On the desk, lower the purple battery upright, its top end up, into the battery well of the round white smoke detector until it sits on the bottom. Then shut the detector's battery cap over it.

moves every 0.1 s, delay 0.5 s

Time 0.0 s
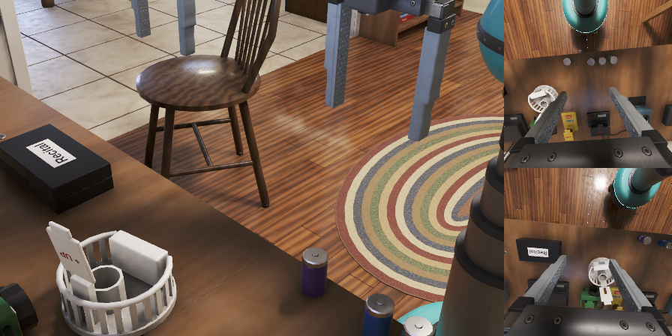C533 R471571438500600499571500430080e508504494 L528564372500600499571499430080e591515356

hold
R502501500499499500500
R506503500498497501500
R511507500496494503500
R517510500494491504500
R522512500493489505500
R525513499491487505500
R527515499491486505500
R527515499491486506500
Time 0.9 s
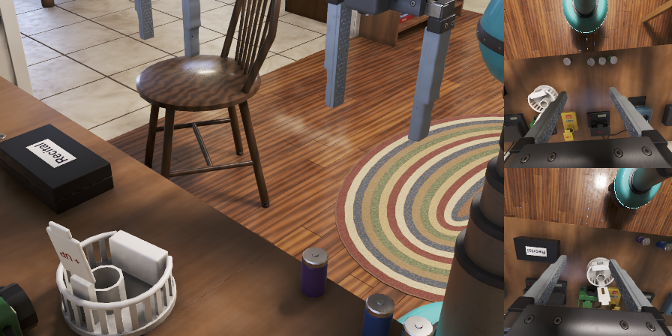C533 R472572438498600497573499432080e508504496 L528564372500600499571499430080e591515356

R526515496490487506500
R526517493490487505500
R523520485490487504500
R521524475489487503500
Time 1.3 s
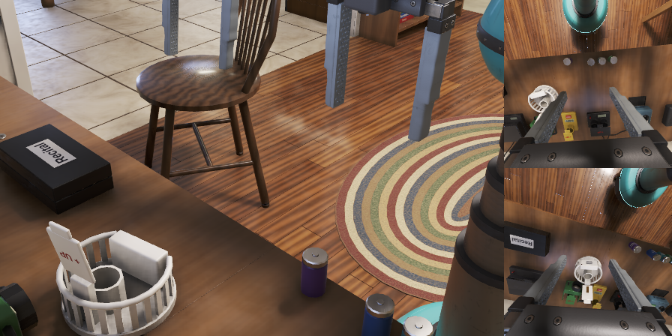C533 R482577438492598484584498446080e510512508 L528564372500600499571499430080e591515356

R519526469488488502500
R518527465487488502500e501528496
R517527464487489502500e502542490
R519527464488490502500
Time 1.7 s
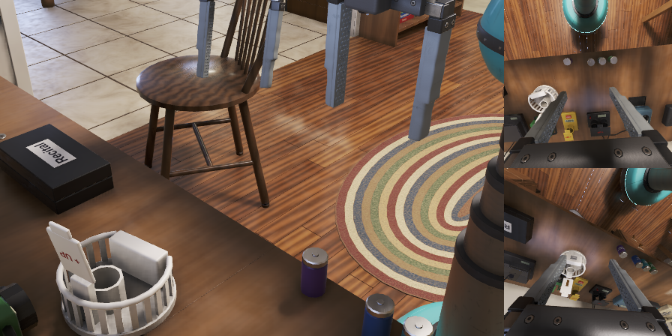C533 R494584435489594467594499465080e512536520 L528564372500600499571499430080e591515356

R522527469490492501500
R524527474493494501500
R524525479495496501500
R523522483497498501500
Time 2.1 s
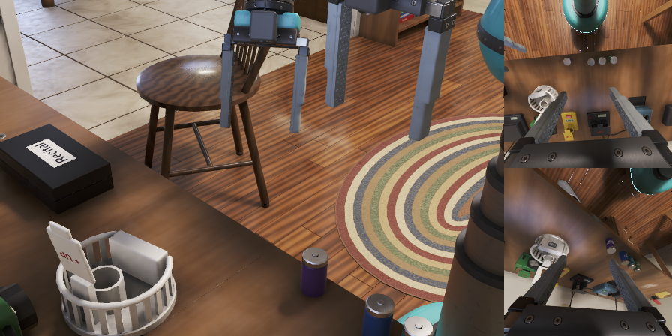C533 R502596421493586449599499483080e513551519 L528564372500600499571499430080e591515356

R519518488499499501500
R513512492499499500500
R507507496
R503503499
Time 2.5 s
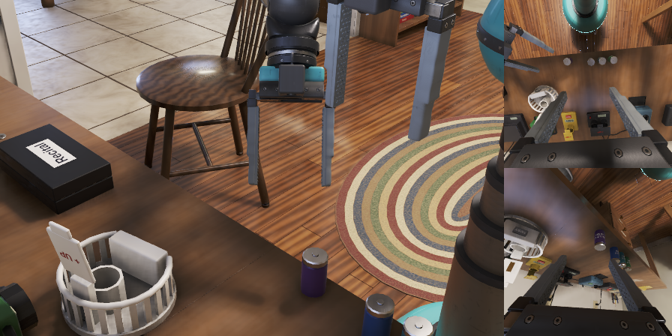C533 R512608408498578438600499495080e515570513 L528564372500600499571499430080e591515356

hold
hold
R499504497500500500495
R499509494500500501482
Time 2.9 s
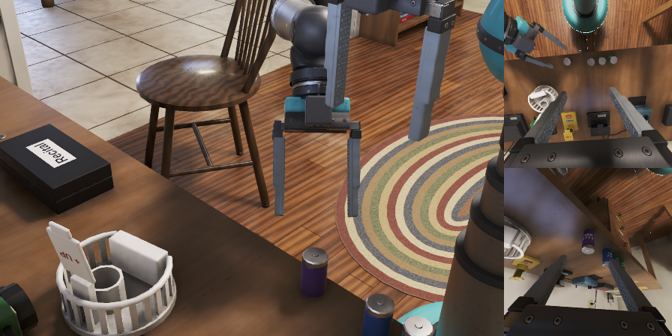C533 R519615403498576436600500497080e519580509 L528564372500600499571499430080e591515356

R498515490
R498519488500500500484
R499519487
R499515489500500500493
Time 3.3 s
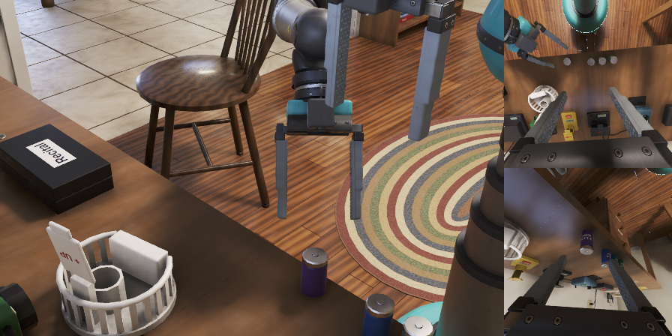C533 R519615403498576436600500497080e520581508 L528564372500600499571499430080e591515356

R499510492
R500506495
hold
hold
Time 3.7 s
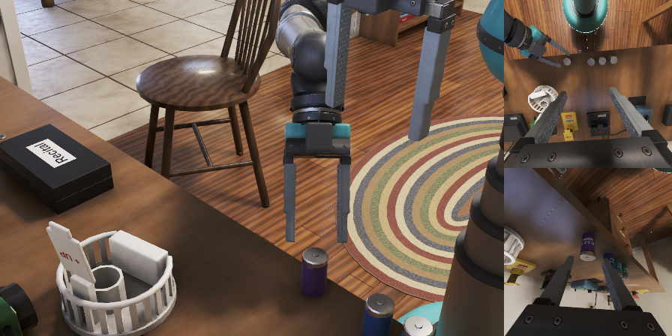C533 R519622398498577436600500497051e521585504 L528564372500600499571499430080e591515356

R500500500500500500460
R500500500500500500460
R500500500500500500463
hold
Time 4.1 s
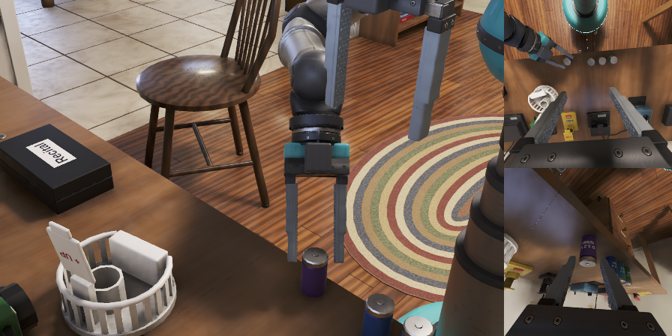C533 R518626395498577436600500497046e523589501 L528564372500600499571499430080e591515356

hold
hold
R500494500
R499487500
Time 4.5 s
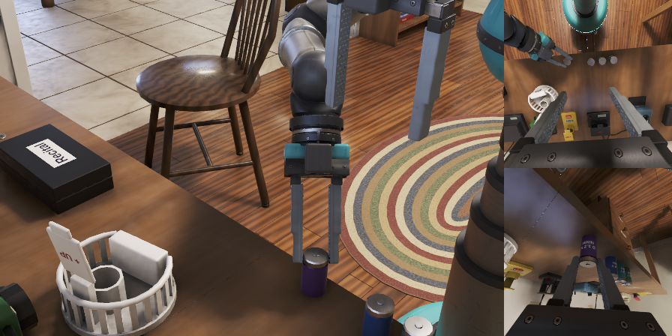C533 R518626395498577436600500497032e523589501 L528564372500600499571499430080e591515356

R497476500
R494467499500502500500
R487462498500505500500
R478461498500507500500
R468469497500510500500
R459478495500513500500
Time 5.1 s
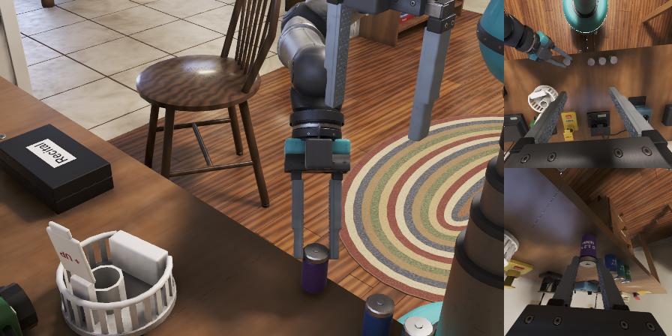C533 R518624395498577436600500497032e522588500 L528564372500600499571499430080e591515356

R452488495500516500500
R447496495500517500500
R445500495500518500500
R446500495500518501500
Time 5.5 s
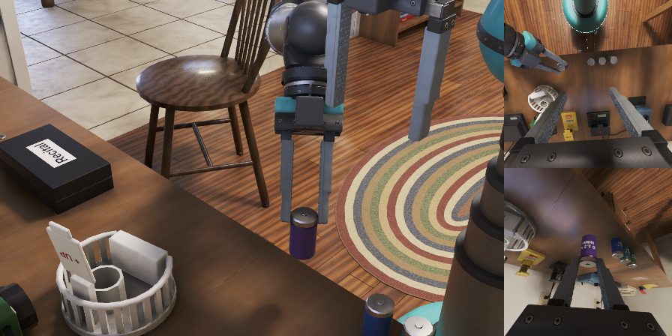C533 R512608394494577436600500491032e516584497 L528564372500600499571499430080e591515356

R448501496500516501500
R450502496500514501500
R454504496500511501500
R460505496500508501500
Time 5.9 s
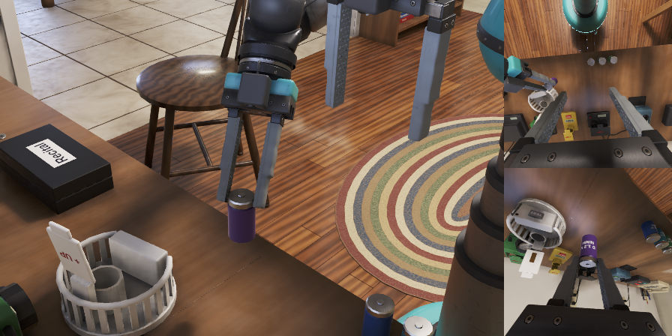C533 R492602392480577439595500469032e512582491 L528564372500600499571499430080e591515356

R471504497499505500500
R482502499
R492501499500501501500
R497500500
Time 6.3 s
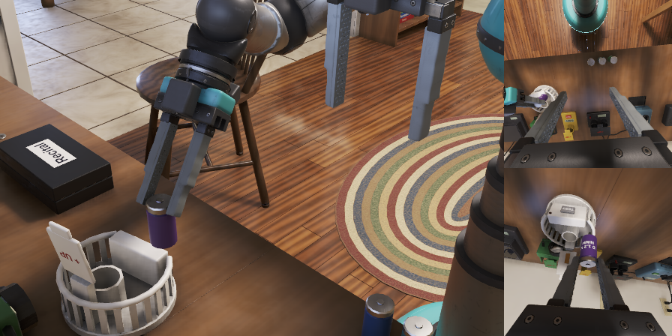C533 R469602390466577446584500447032e510581482 L528564372500600499571499430080e591515356

hold
hold
R499503498
R498508496
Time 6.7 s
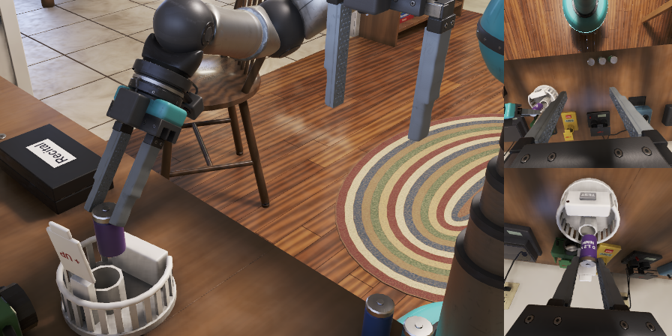C533 R455604389462577448580499440032e508580477 L528564372500600499571499430080e591515356

R497512495
R496515496
R497515497
R499514499
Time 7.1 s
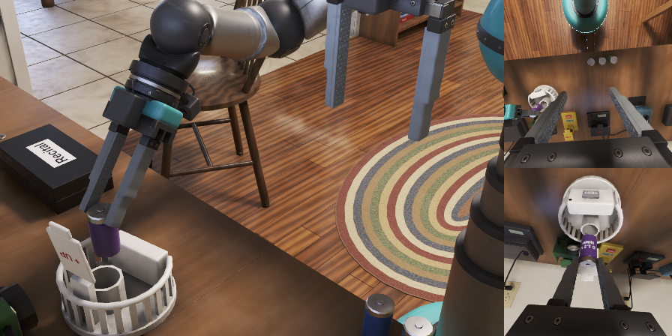C533 R454604389461576449579500439032e508580476 L528564372500600499571499430080e591515356

R500514500
R501514500
R500515500
R500516500
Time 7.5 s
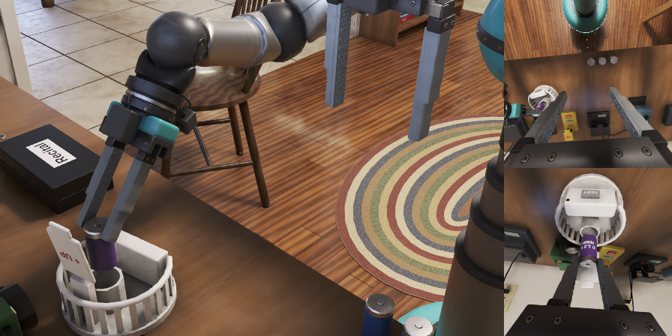C533 R453609387461577449579500439032e509581475 L528564372500600499571499430080e591515356

R501516500
R501513501
R500508500
R500505500
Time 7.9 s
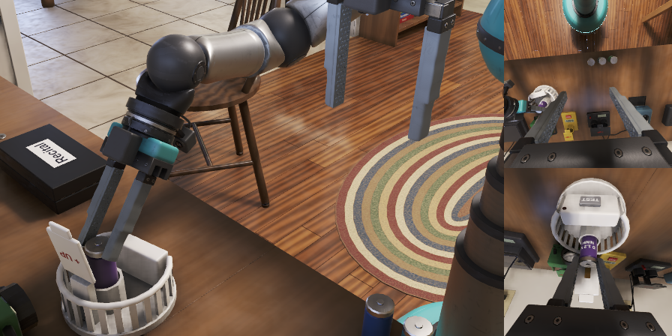C533 R453615387461576449579500439032e511583474 L528564372500600499571499430080e591515356

hold
hold
R500502500500500499516
hold
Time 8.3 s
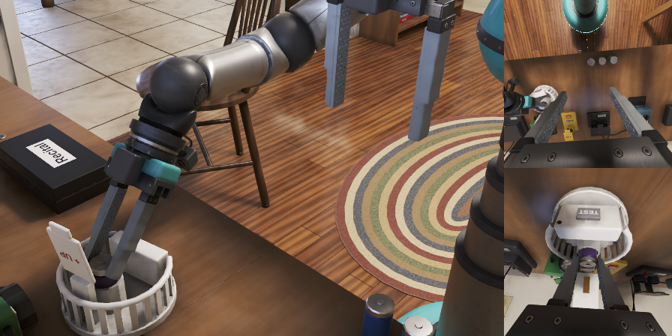C533 R453622387461576449579500439032e512585474 L528564372500600499571499430080e591515356

R500500500500500500500
hold
R500496501
R500491501
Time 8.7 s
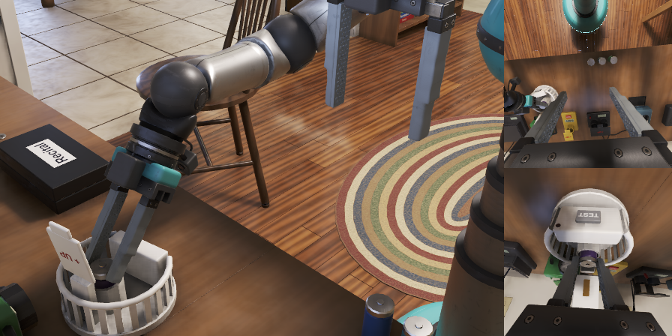C533 R453623386460576449579500439032e512586474 L528564372500600499571499430080e591515356

R500480500500500500492
R499467498
R496457495500500500479
R494451492
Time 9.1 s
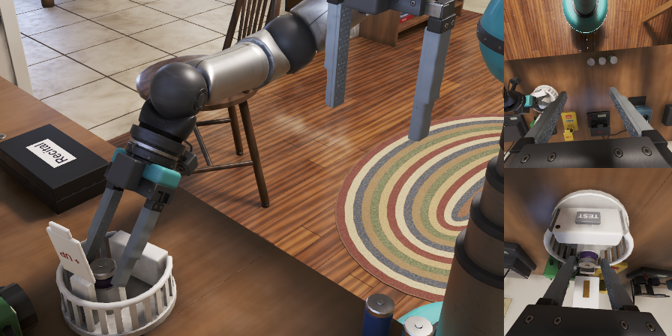C533 R453623387461576449579500439048e512586474 L528564372500600499571499430080e591515356

R492454488500500500478
R489461483
R486476478500500500486
R483492473
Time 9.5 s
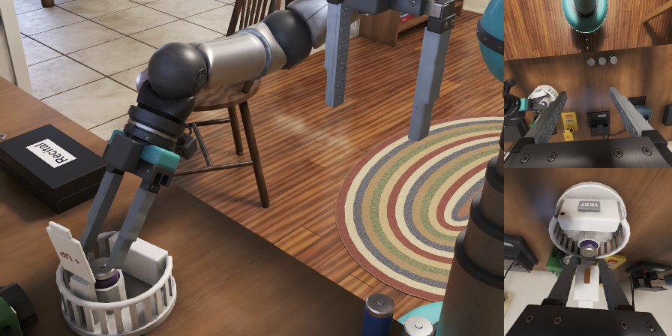C533 R453615387461576449579500439040e510583474 L528564372500600499571499430080e591515356

R486507478
R493516489
R501517503
R509510515
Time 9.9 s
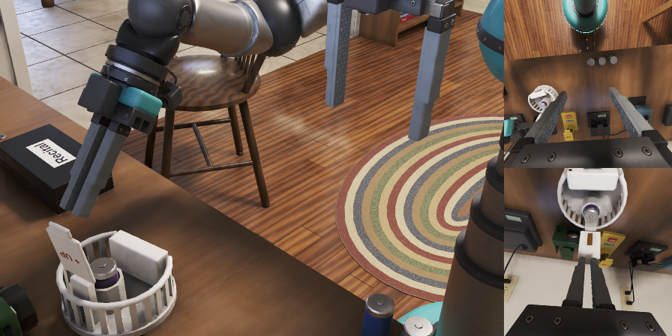C533 R449595382461576449579500439009e505575466 L528564372500600499571499430080e591515356

R514504522
R517504526
R518507527
R517510526
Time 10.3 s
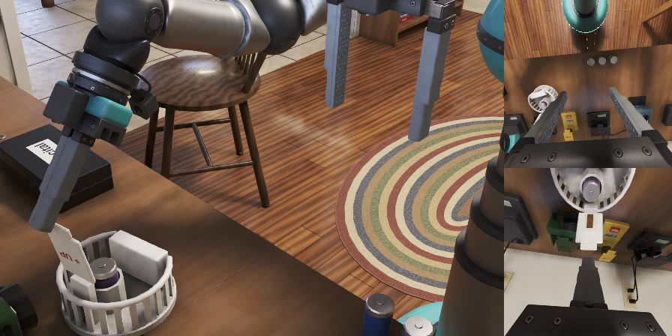C533 R444596373461577449579500439000e505571456 L528564372500600499571499430080e591515356

R515515523
R513520520
R511523516
R508523513
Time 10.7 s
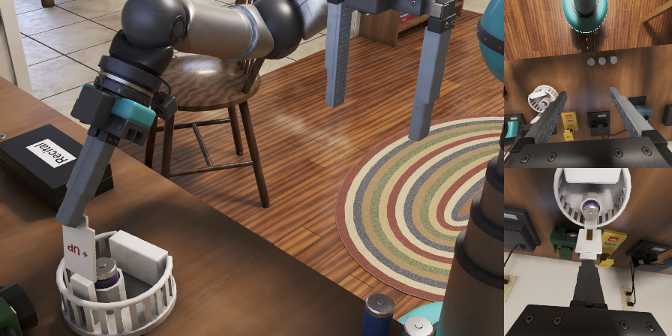C533 R449599381460576449579500439000e506576467 L528564372500600499571499430080e591515356

R505520509
R503517505
R502514502
R501512501
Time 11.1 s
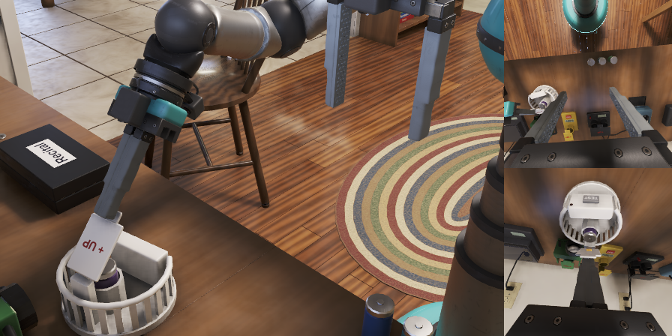C533 R456606392460576449579500439000e509581480 L528564372500600499571499430080e591515356

R501511501
R501512501
R501513501
hold
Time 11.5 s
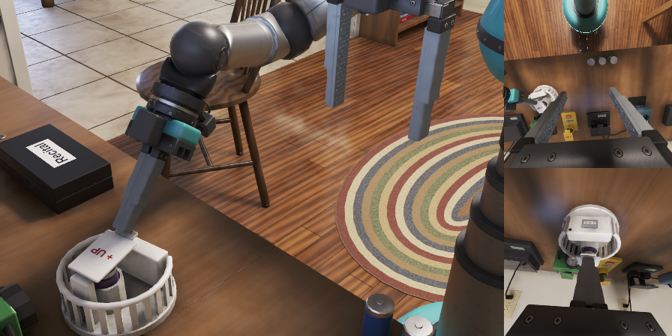C533 R459615396461576449579500439000e513584485 L528564372500600499571499430080e591515356

hold
R501506501
R501500501502500498510
R501489501502500499507
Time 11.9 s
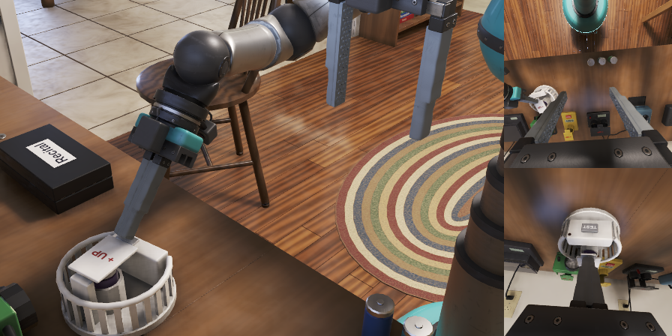C533 R459616396460575448579500439000e514585486 L528564372500600499571499430080e591515356

R502477502501500500528
R504470507
R507469512500500500540
R510468515500500499540
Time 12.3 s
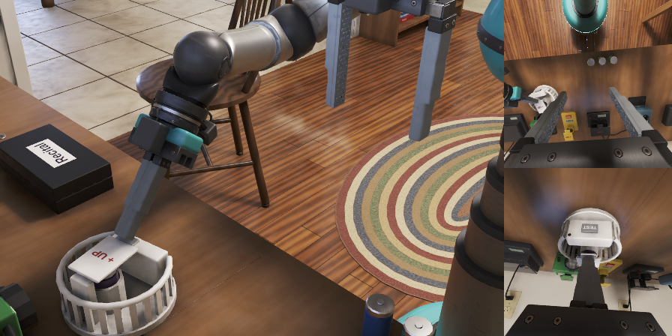C533 R459616396460575448579500439000e514585486 L528564372500600499571499430080e591515356

R511470516500500499540
R509476513500500500540
R506485509500500500539
R503492505
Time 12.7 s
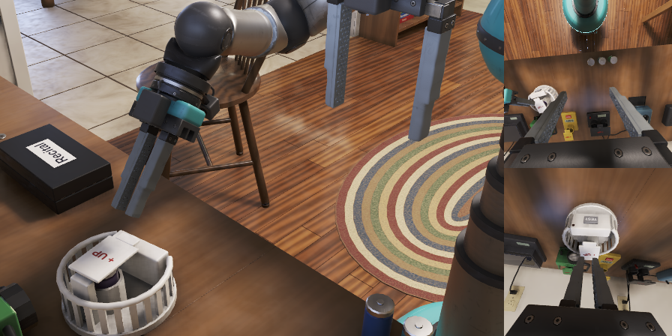C533 R460607398460576449579501439018e511582487 L528564372500600499571499430080e591515356

hold
hold
hold
hold
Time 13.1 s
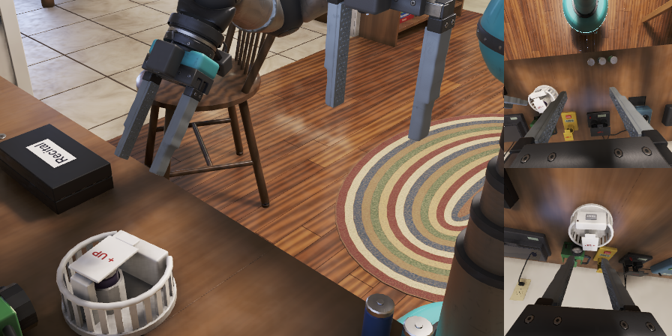C533 R465595405460576449579500439054e510577493 L528564372500600499571499430080e591515356

hold
hold
hold
hold
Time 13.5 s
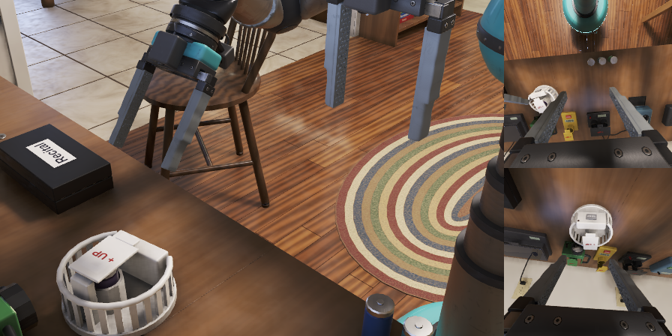C533 R465594406461576449579500439080e509576494 L528564372500600499571499430080e591515356

hold
hold
hold
hold
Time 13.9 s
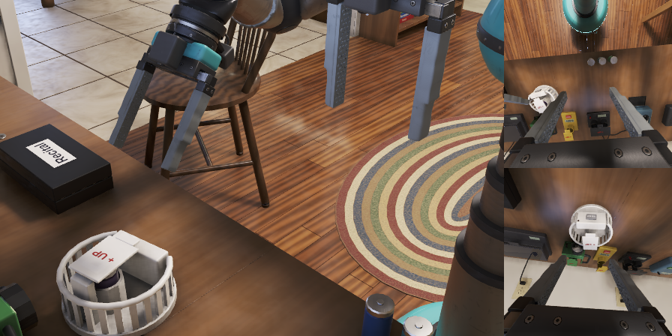C533 R465594405461577449579500439080e509576494 L528564372500600499571499430080e591515356

hold
hold
hold
hold
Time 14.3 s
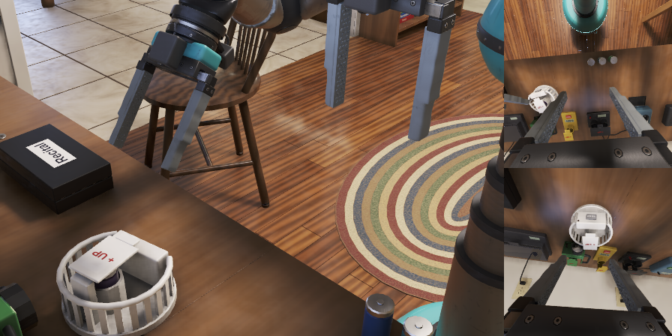C533 R465594405461576449579500439080e509576494 L528564372500600499571499430080e591515356

done
